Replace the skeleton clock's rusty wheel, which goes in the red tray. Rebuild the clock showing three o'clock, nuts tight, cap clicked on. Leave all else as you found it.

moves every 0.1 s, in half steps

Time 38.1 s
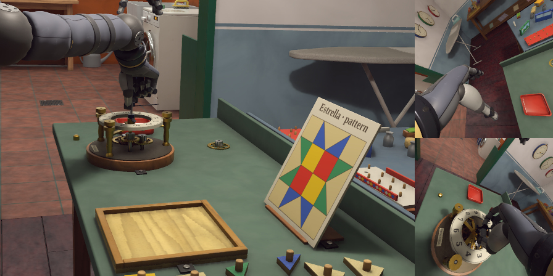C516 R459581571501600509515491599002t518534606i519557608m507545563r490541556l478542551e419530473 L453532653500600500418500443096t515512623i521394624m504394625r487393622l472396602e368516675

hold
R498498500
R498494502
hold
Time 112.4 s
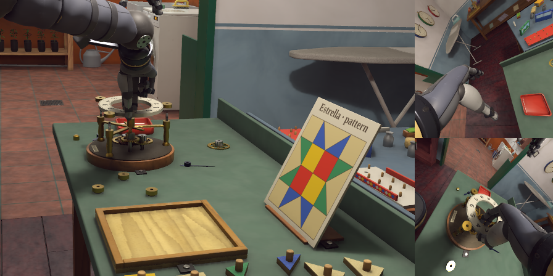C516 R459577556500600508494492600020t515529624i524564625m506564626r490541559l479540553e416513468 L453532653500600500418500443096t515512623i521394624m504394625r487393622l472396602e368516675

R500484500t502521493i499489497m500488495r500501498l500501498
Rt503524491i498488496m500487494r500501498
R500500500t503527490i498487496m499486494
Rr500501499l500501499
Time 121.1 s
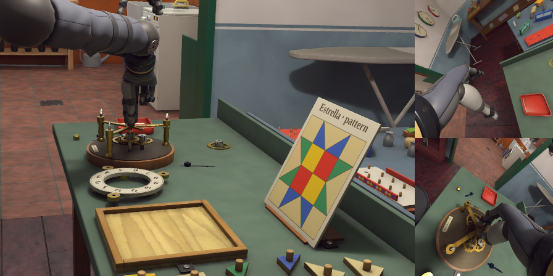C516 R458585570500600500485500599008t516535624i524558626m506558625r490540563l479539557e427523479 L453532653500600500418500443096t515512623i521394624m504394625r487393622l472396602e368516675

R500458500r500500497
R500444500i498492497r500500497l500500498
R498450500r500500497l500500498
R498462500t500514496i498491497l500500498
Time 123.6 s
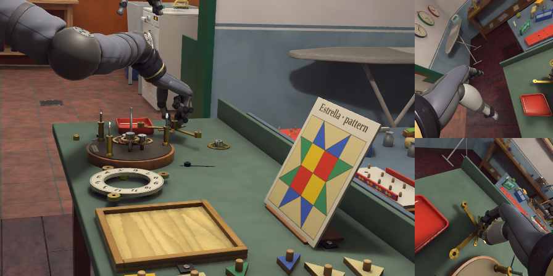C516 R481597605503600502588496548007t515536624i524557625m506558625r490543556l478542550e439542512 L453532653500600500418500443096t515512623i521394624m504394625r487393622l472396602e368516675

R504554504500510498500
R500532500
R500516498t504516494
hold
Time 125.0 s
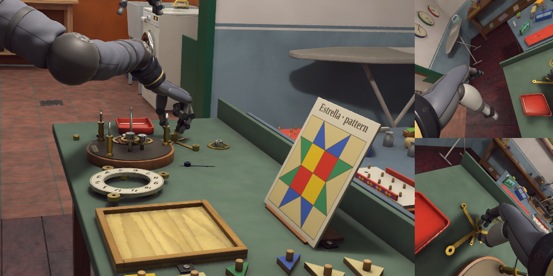C516 R480598604504600501587496550023t515528624i524566626m506566626r490542557l478541552e438543512 L453532653500600500418500443096t515512623i521394624m504394625r487393622l472396602e368516675

R475440448498440502500r500498506l500499504
R466440431496420502500r500500504e487424402
R466446429498418502500r500501503l500500502e482422412
R466454433498424502500r500500502
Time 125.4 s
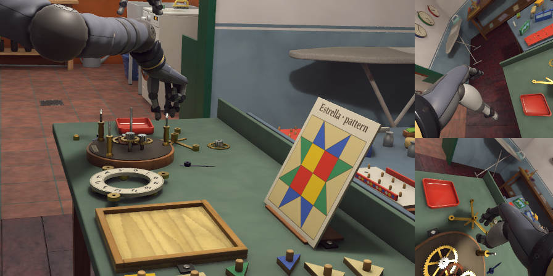C516 R474586590503600501551498586028t515526624i524568626m506569626r490541563l478540556e436529494 L453532652500600500418500443096t515512623i521394624m504394625r487393622l472396602e368516675

R467460437498426502500r500500502
R467462437498424502500r500500502l501500502
R468464433498420504500
R464466427498414504500
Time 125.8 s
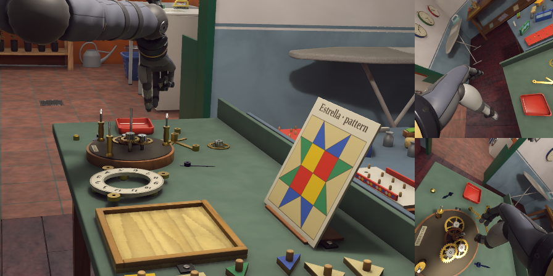C516 R467577576502600500496500600028t515525624i524568626m506569626r490541566l479540558e431522484 L453532653500600500418500443096t515512623i521394624m504394625r487393622l472396602e368516675

R461470422498410504500l500499501
R464486431500420504500
R473506447500436504500
R485532471498462502500
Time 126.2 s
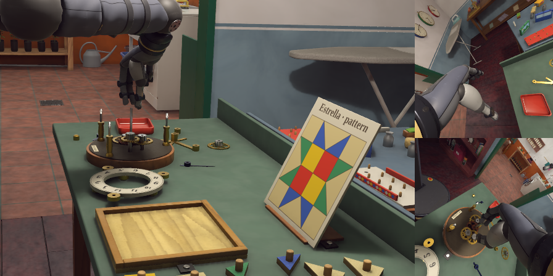C516 R460574562501600501442500581028t515525624i524568626m506569626r490541566l479539559e429521481 L453532653500600500418500443096t515512623i521394624m504394625r487393622l472396602e368516675

R495550490
R498550498498498502500
R500538500
R500520500
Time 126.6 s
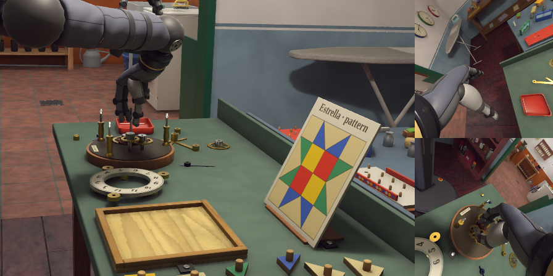C516 R459584560500600500437500578028t515525624i524568626m506569626r490541566l479539559e430524483 L453532653500600500418500443096t515512623i521394624m504394625r487393622l472396602e368516675

R500506500
hold
hold
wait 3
R500514500
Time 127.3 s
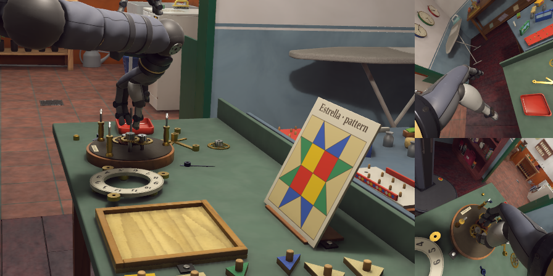C516 R459585560500600500437500578028t515525624i524568626m506569626r490541566l479539559e430524483 L453532653500600500418500443096t515512623i521394624m504394625r487393622l472396602e368516675

R500528500
R498530500
R498524500
hold
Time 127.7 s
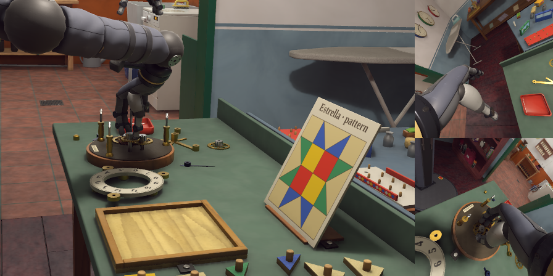C516 R459591560500600500437500578028t515525624i524568626m506569626r490541566l479539559e430526483 L453532653500600500418500443096t515512623i521394624m504394625r487393622l472396602e368516675

R500504500
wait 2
Rt500504500i500495500m500495500
Rt500505500i500494500
Rt500505500i500494500m501494500
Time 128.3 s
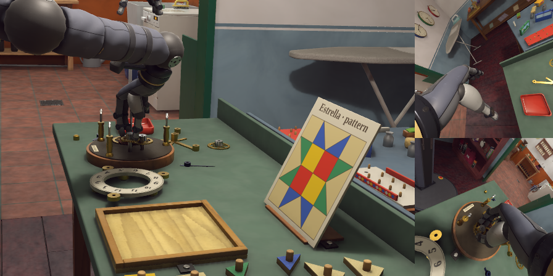C516 R459591560500600500437500578022t515528624i524565626m506565626r490541566l479539559e430527484 L453532653500600500418500443096t515512623i521394624m504394625r487393622l472396602e368516675

Rt500504500i500494500m501494500
Rt500504500i500494500m500494500
Rt500504500i500494500m500494500
Rt500504500i499497499m500499499
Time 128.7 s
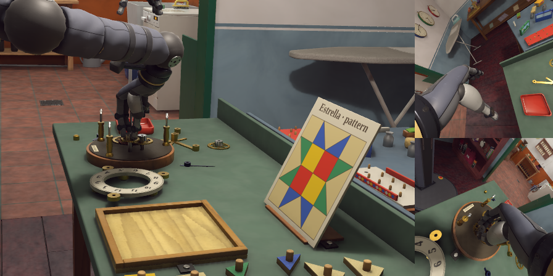C516 R459591560500600500437500578012t515532625i524559626m506560626r490541566l479539559e430527484 L453532653500600500418500443096t515512623i521394624m504394625r487393622l472396602e368516675

Rt500504499i499497499m500497498
Rt501509497i498495498m499495497r500500498l500501498
Rt501512496i499493498m499492497r500500497l501500497
R498498500t501509497m500494498l501501497
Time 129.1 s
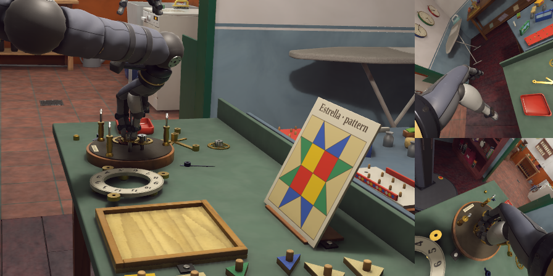C516 R459591560500600500437500578010t515534624i524559626m506559625r490541564l479539558e430527484 L453532653500600500418500443096t515512623i521394624m504394625r487393622l472396602e368516675

R498492502t500509497i499493498m500494498r500500497l501501497e502488498
R500482500r500500497e502486498
R500464500t501510497l500500498
R498452500r500500497l500500498
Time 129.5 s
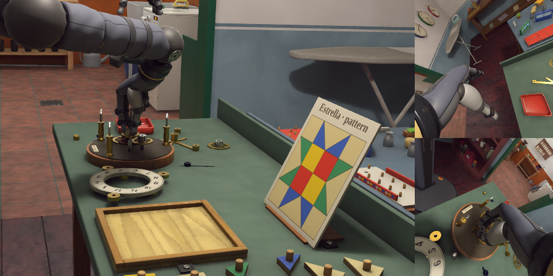C516 R459587560500600500437500578010t515533624i524558626m506559626r490541561l479540555e430524483 L453532653500600500418500443096t515512623i521394624m504394625r487393622l472396602e368516675

R500444500
R500442500r500501497l500501498
R500452500
R500468500
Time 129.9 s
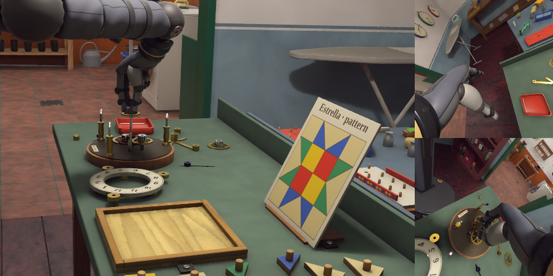C516 R459575560500600500437500578010t515533624i524558626m506559626r490541558l479541552e430521482 L453532653500600500418500443096t515512623i521394624m504394625r487393622l472396602e368516675

R500486500r499501498l500501499
hold
hold
hold
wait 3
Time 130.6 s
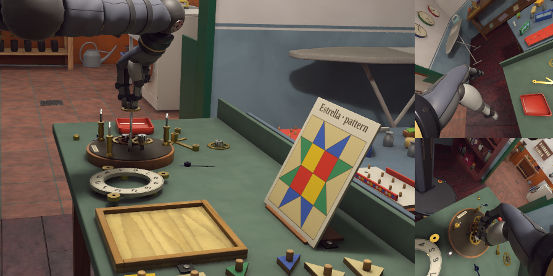C516 R459574560500600500437500578010t515533624i524558626m506559626r490542556l478542551e430521482 L453532653500600500418500443096t515512623i521394624m504394625r487393622l472396602e368516675

R510496503500510500500
R523496508500522500500
R549510514502542500500
R568528520502560500500
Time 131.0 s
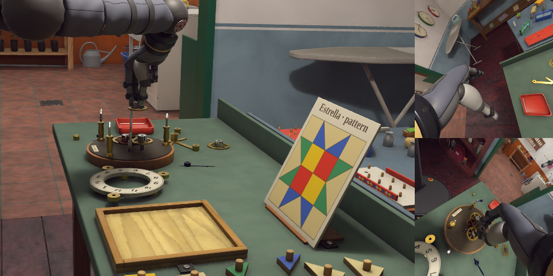C516 R464574562500600500452500588010t515533624i524558626m506559626r490542556l478542551e430521482 L453532653500600500418500443096t515512623i521394624m504394625r487393622l472396602e368516675

R580542523500570500500
R584550524500574498500t501512496i498493497r500501499
R582556523502574498500t501514496m500493497
R580558523502572498500i498492497e514514523
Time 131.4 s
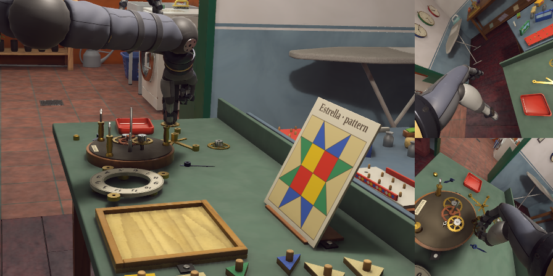C516 R482585567500600501503499600010t515533624i524558625m506559626r490543556l478542551e432525485 L453532653500600500418500443096t515512623i521394624m504394625r487393622l472396602e368516675

R578562523502570498500
R572562522502564498500
R553562517500548498500
R531554509500530498500
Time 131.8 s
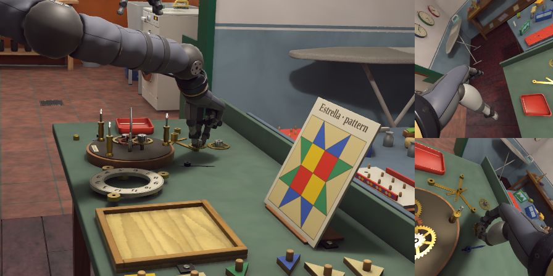C516 R497598572500600501547499588010t515533624i524557625m507559626r490543556l478542551e435530493 L453532653500600500418500443096t515512623i521394624m504394625r487393622l472396602e368516675

R514540503500514498500
R504526500t501512496i499493498m499494498
R498512500t500510497i499495498m500495498
hold
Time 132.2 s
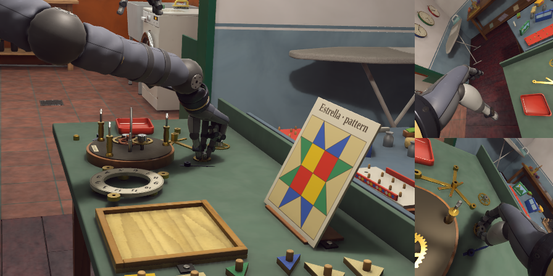C516 R499604572501600502552498585010t515533624i524558626m506559626r490543556l478542551e436532495 L453532653500600500418500443096t515512623i521394624m504394625r487393622l472396602e368516675

R500500500m500495498
hold
Rt501508498i499496499m499496498
Rt500503500i500499500m500499500
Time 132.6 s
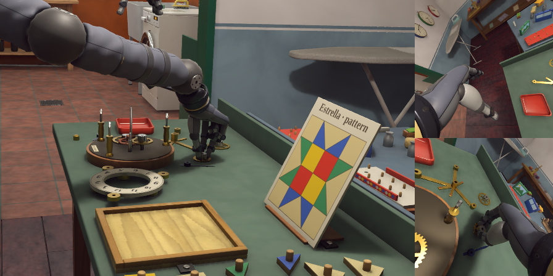C516 R499604572501600501552498585010t515533624i524558625m506559626r490543556l478542551e436532495 L453532653500600500418500443096t515512623i521394624m504394625r487393622l472396602e368516675

R500500500t500499500i500501500m500501500
Rt500498500i500502500m501502500
R500496500t500497500i500503500m501503500
R498486500t500496500i500504500m500504500
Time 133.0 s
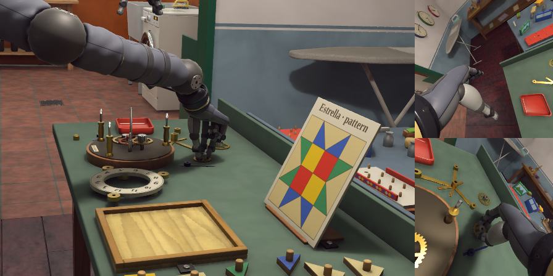C516 R499604572501600501552498585015t515531625i524560626m507561626r490543556l478542551e436532495 L453532653500600500418500443096t515512623i521394624m504394625r487393622l472396602e368516675

R496470500t500493500i500508500m500508500r500498504l501498502
R486446497500496500500t500496500r500499504l500499503
R470426495500492502500m500504499r500498507l501498506
R449422489500488500500
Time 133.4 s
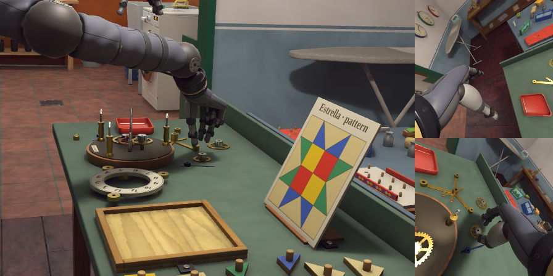C516 R496593571501600501550498587028t514526625i524568626m507568626r490541560l478540554e434528491 L453532653500600500418500443096t515512623i521394624m504394625r487393622l472396602e368516675

R431426486498482500500r500500504l500500503
R421434485498478502500r500500502l500500502
R415442484500478502500r500500502l500500502
R413452484500478502500r500500502
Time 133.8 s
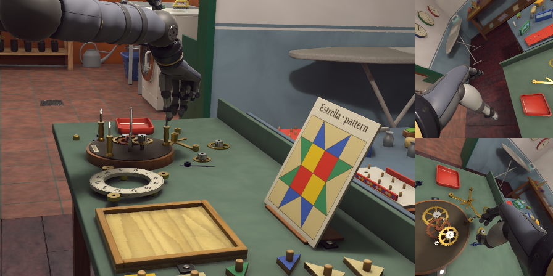C516 R480579568501600501537499593028t515526625i524568626m507568625r490541564l478539558e428520480 L453532653500600500418500443096t515512623i521394624m504394625r487393622l472396602e368516675

R415464484498478502500r500500502
R435492488498482502500
R459518492500488502500
R480542496
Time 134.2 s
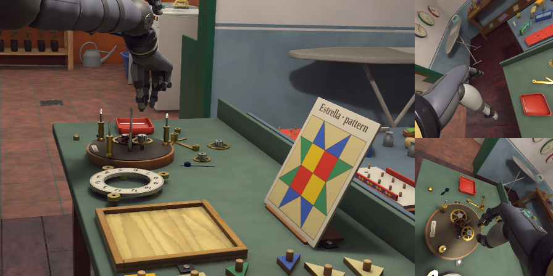C516 R465576565501600500524500597028t515526625i524568626m507568625r490541566l478539559e423517473 L453532653500600500418500443096t515512623i521394624m504394625r487393622l472396602e368516675

R496554500
R500550500
R500534500
R498516500
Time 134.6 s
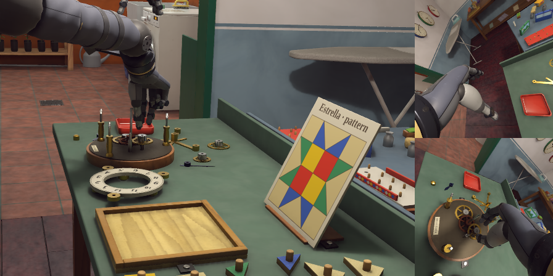C516 R465586565500600500524500597028t515526625i524568626m507568625r490541566l478539559e423519474 L453532653500600500418500443096t515512623i521394624m504394625r487393622l472396602e368516675

R498506500
hold
R500500500
hold
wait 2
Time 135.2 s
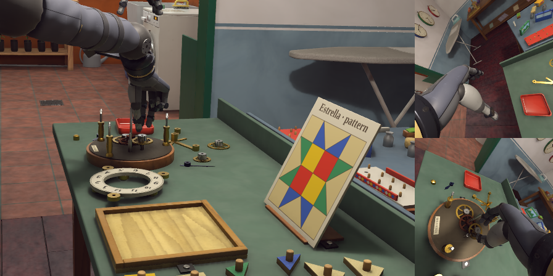C516 R465587565500600500524500597028t515526625i524568626m507568625r490541566l478539559e423519474 L453532653500600500418500443096t515512623i521394624m504394625r487393622l472396602e368516675

R500514500
R502528500e506498505
R502530500e507502509
R502522500
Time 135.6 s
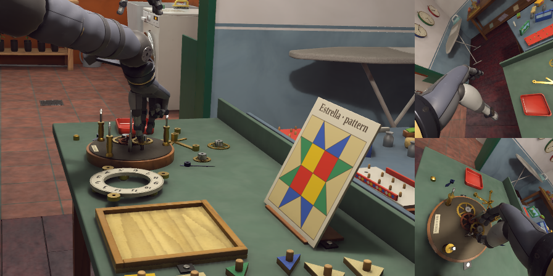C516 R465591565500600500524500597028t515526625i524568626m507568625r490541566l478539559e424519475 L453532653500600500418500443096t515512623i521394624m504394625r487393622l472396602e368516675

R498514500
hold
hold
hold
Rt500505500i500495500m500496500
